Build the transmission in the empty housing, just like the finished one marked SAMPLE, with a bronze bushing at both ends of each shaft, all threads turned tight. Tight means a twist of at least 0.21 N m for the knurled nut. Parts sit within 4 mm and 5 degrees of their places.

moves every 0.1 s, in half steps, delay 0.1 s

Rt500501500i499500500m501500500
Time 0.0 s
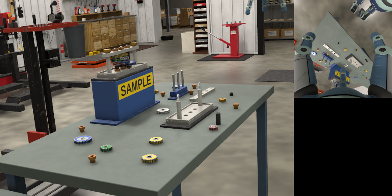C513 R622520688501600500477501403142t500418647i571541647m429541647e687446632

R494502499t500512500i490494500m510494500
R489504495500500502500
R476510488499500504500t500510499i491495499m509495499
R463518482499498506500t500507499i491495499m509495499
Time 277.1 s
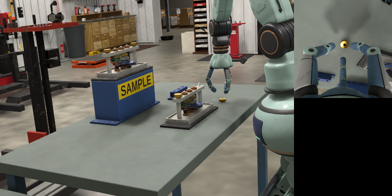C513 R570595666500600500433500425046t500469646i527515647m474516646e580456626

R500542494
R500544494t500504501i496498500
R499534496t500504501i496498500m503498501
R501522496t500504500i496498500m503498500
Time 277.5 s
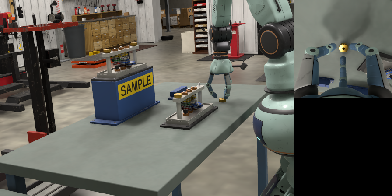C513 R570602665500600500433500425038t500473647i523513647m476514646e576460633

R500514498t500505500i496497500m504498500
Rt500505500i496497500m504497500
Rt500505500i496497500m504498500
Rt500505500i496498500m504498500
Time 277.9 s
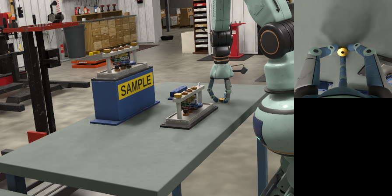C513 R570605665500600500433500425027t500479647i518510647m481511647e576461634

Rt500503500i495498500m504498500
Rt500504498i495497498m505497498
Rt500510495i488493493m512493493
Rt500516492i481489488m519489488
Rt500516492i480489488m520488488
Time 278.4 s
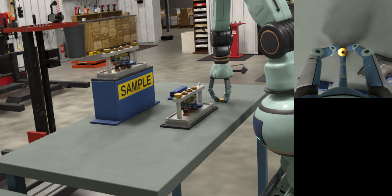C513 R570605664500600500433500425022t500481646i516509646m483510646e576461634

R500492500m519489489
R498480500
R494464492500494500500
R486450484500488500500
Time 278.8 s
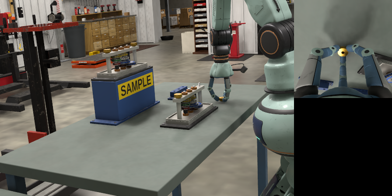C513 R570602664500600500434500425021t500482646i516509646m483510646e577459630

R474438473500474500500
R466432462498460500500
R463438458498450500500
R461446459500444500500
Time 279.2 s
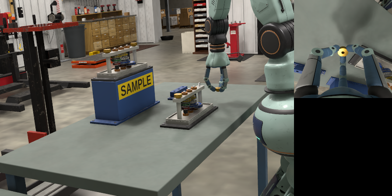C513 R564589658500600500453500412021t500482646i516509646m483510646e583452614

R463456460500442500500
R464464462498442500500
R464468462498442501500
R462470461498444501500
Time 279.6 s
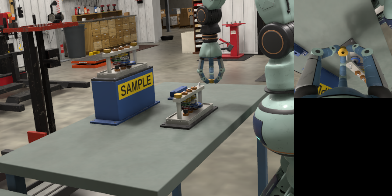C513 R556580649500600500495500400021t500482646i516509646m483510646e587449604

R465474460500446500500
R467476461500450500500
R468480465498460501500
R471484468498470501500
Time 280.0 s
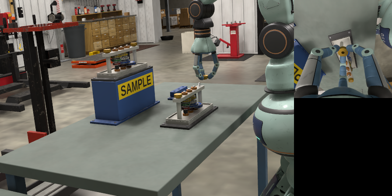C513 R548574641500600501533500406021t500482646i516509646m483510646e590448600

R479490478500480502500
R486494484500488500500
R492496492498494500500
hold
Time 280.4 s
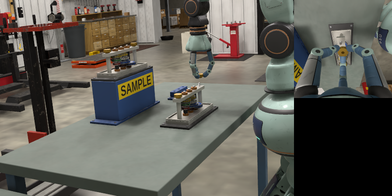C513 R544572636500600500546500411021t500482646i516509646m483510646e591447598

hold
hold
hold
Ri481488488
hold
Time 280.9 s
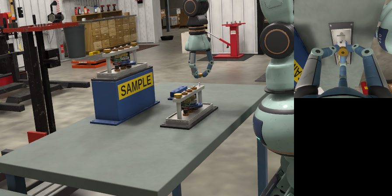C513 R544572636500600500546500411021t500482646i516509646m483510646e591447599

hold
hold
R500504506
R503508513
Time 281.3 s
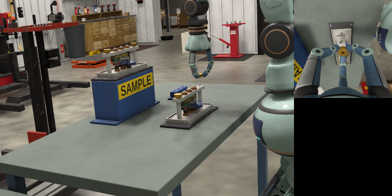C513 R544572637500600500546500411021t500482646i516509646m483510646e591447599

R502512515
R500516515
R502518509
R501516502
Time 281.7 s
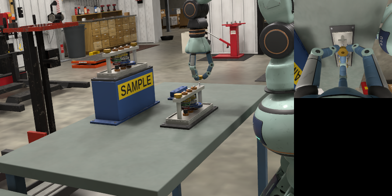C513 R544575640500600499546499411021t500482646i516509646m483510646e587448602

R500516500
R500516500
R500516500
R500514500
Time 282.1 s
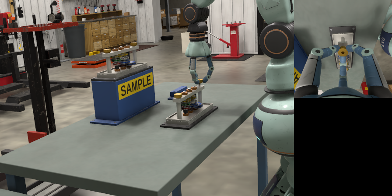C513 R544579640500600500546500411021t500482646i516509646m483510646e585449603

hold
hold
hold
R502500500500518500500i482489490m518489490
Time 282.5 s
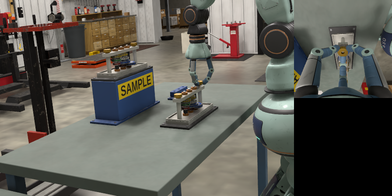C513 R544580640500600500546500411021t500482646i516509646m483510646e584449604

R502500499500542500500t500514493i483490490m517490490
R502502499500574500500i484490491m516490491
R502502499500600500500
R502500499500612500500t500513494
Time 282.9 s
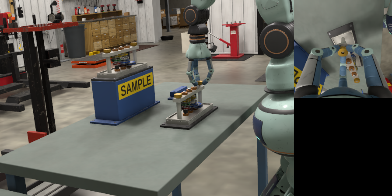C513 R544580639499600500496500400021t500482646i516509646m483510646e585449604

R502500499498614500500i485491492m516490492
R502500499498614500500
R502500499499612498500
R502500499498612500500
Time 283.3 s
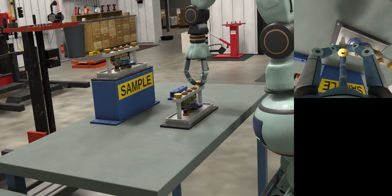C513 R544580639500600500422500437022t500482646i516509646m483510646e585449604

R500502498500614500500
R500500498500616500500
R500500498498614500500
R500500498498612500500
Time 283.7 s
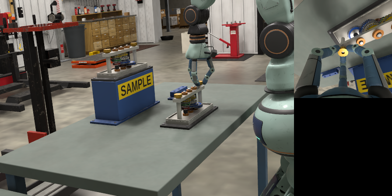C513 R544580639500600500402500518022t500482646i516509646m483510646e585449604

R500500498498612500500
R500500500500614500500
R500500500500614500500
R500500500498614500500
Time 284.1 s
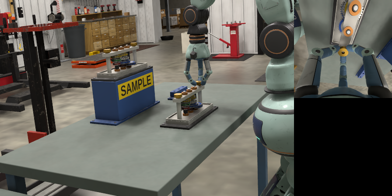C513 R544580639500600500448500586022t500482646i516509646m483510646e585449604

R500500500498614500500
R500500500500614500500
R500500500500614500500
R500500500500612500500t500512494i484492491m514489491
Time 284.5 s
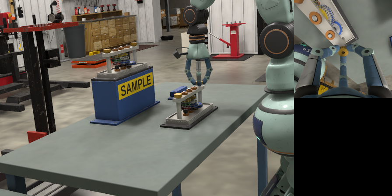C513 R544580639500600500530500595022t500482646i517509646m484510646e584449604

R500500500500614500500
R502500500500612500500
R502500500500612500500
R502500500500614500500
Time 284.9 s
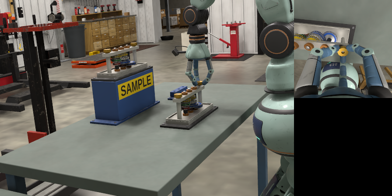C513 R544580639500600500592500539022t500481646i516508646m484509646e584449604

R502500500500612500500
R502500500498614500500m514491492
R502500500498606500500
R502500500500566500500
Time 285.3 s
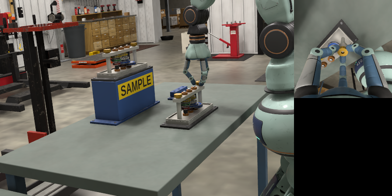C513 R544580640500600500591500459022t500481646i516508646m483509646e584449604

hold
hold
hold
Rt500507498i492496497m508495497
R500500498500488500500t500499500i500499500m501500500
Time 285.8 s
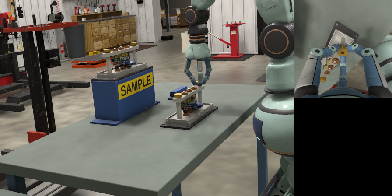C513 R544580640500600500586500450022t500481646i516509646m483509646e584449604

R500498498500446500500t500498500i502501500m498501500
R500500498500404500500t500497500i502501500m497502500
R500500500500384500500t500499499
R500500500500382500500m499501500
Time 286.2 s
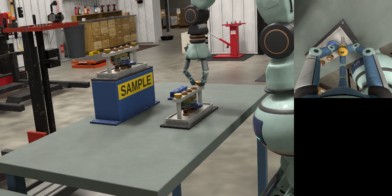C513 R544580639500600500600500508028t500477647i518510646m480511646e584449604

R500500500502382500500
R500500500502380500500i500500499
R500500500500380500500i500500499
R500500500500382500500
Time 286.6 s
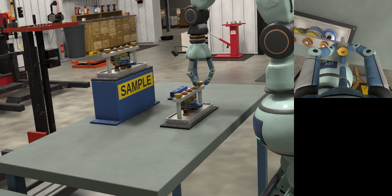C513 R544580639500600500556500583029t500477646i519511646m480511646e584449604

R500500500500384500500
R500500500500382500500
R500500500500382500500
R500500500500382500500i500499500
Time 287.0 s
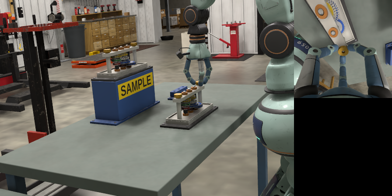C513 R544580639500600500471500596029t500478646i519511646m480511646e584449604

R500500500500382500500
R500500500500380500500i499498500
R500500500500380500500i499499500
R500500500500382500500
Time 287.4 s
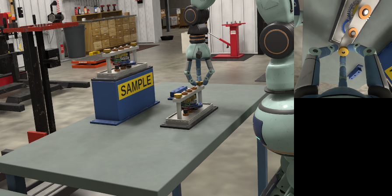C513 R544580639500600500407500537029t500478646i519510646m480511646e584449604

R500500500500382500500
R500500500500382500500
R500500500500380500500
R500500500502380500500
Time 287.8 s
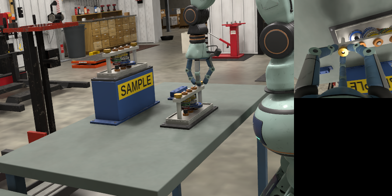C513 R544580639500600500413500451029t500478646i519510646m480511646e584449604

R500500500502382500500
R500500500500382500500t500499500i501501500
R500500500500382500500
R500500500500382500500m500501500
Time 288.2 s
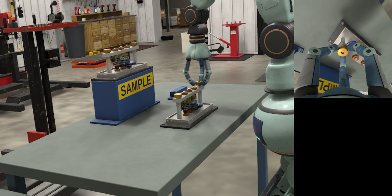C513 R544580639500600500484500401030t500477646i519510646m480511646e584449604

R500500500500382500500i501501500
R500500500500390500500
R500500500500430500500t500499501i501501501
hold
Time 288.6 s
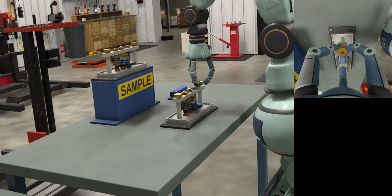C513 R544580639501600500554499416031t500476646i520511646m480512646e584449604

Rm499500500
hold
Rt500506500i495497500m504498501
R500500500500502502500
R500500500500506502500t500506500i495497500m504498500
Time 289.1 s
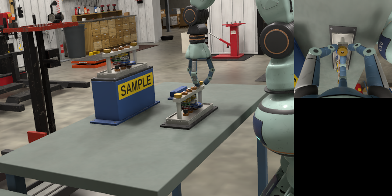C513 R544580639500600500555500416026t500479647i518510647m482511647e584449604

R500500500500510500500t500500499i495497499m506497499
R500500498500522498500t500504498i496498498m505497498
R500500498500558500500t500510496i490495495m511493495
R500500500500596500500t500515494i484492491m515490491
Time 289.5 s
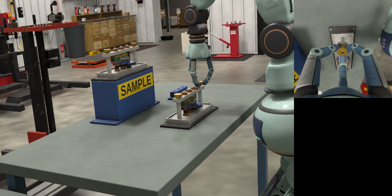C513 R544580639500600500534500406023t500480647i517508647m484510647e584449604

R502500500500612500500t500516493i482492490m516489490
R502500500500618500500t500514493
R500500500498618500500i484491491
R500500500498618500500m517489490
